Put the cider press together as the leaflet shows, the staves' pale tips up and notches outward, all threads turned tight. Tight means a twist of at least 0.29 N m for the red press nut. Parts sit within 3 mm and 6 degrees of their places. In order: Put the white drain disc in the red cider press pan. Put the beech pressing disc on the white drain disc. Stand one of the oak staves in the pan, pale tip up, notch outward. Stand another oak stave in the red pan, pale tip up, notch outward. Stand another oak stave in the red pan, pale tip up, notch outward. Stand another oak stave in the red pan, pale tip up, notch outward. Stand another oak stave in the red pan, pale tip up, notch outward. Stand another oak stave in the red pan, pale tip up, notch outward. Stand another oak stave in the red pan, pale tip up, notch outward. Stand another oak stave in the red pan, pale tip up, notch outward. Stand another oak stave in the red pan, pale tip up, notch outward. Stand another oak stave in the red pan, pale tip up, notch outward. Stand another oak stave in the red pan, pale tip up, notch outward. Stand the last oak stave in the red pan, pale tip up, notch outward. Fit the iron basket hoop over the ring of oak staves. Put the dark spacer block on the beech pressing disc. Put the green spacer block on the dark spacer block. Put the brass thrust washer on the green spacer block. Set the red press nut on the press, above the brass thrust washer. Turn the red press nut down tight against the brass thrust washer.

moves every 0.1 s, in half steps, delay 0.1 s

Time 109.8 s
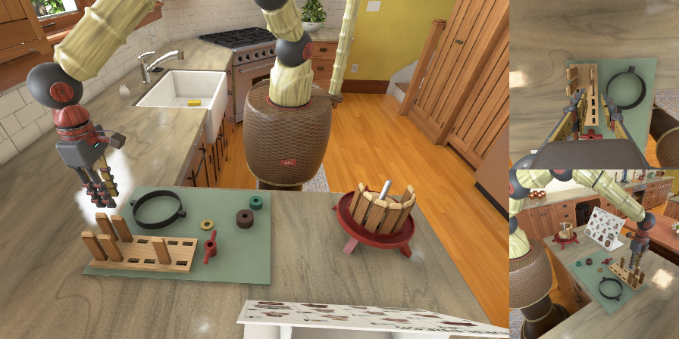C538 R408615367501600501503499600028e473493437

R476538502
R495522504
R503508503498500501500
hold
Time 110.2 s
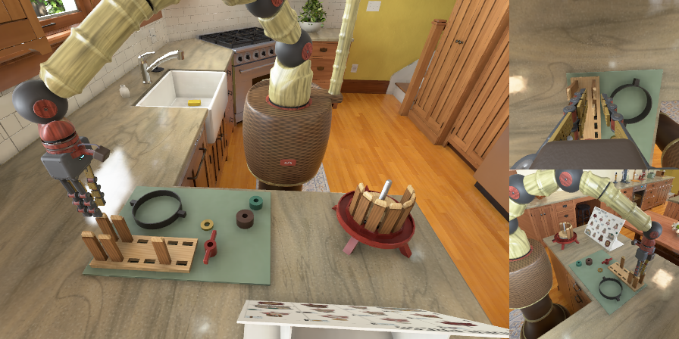C538 R400623366500600500505500600028e468500436

hold
R501516502
R501532502
R503546503
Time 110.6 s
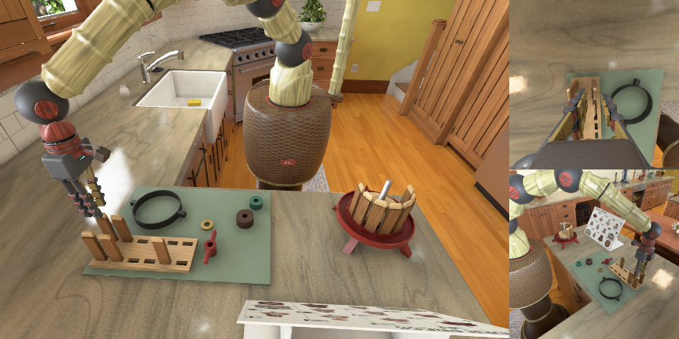C538 R400623366500600500505500600028e468501435

R503546503
R503542503
R503530503498500501472
R503516503
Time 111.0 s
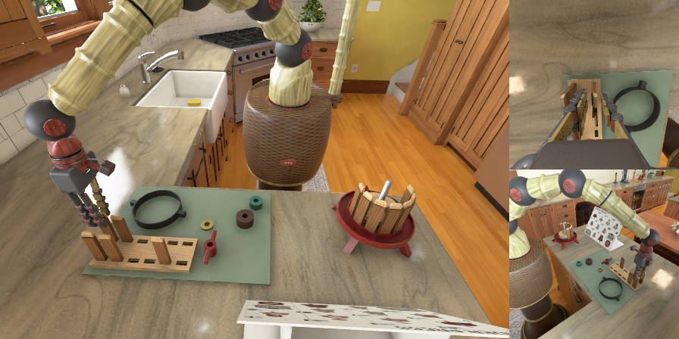C538 R399633366500600500505500600028e466506433

hold
R503498503
hold
hold
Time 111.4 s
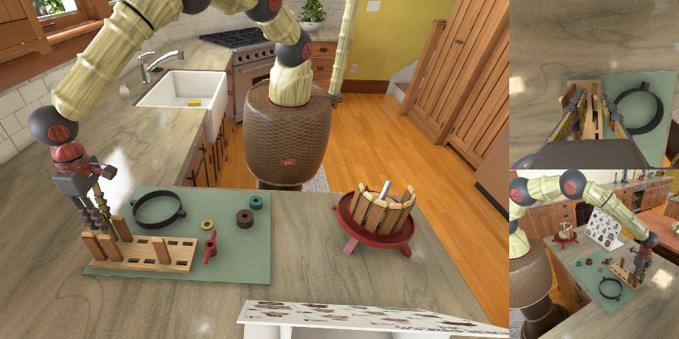C538 R400635366500600499505501600027e466507433

hold
hold
hold
hold
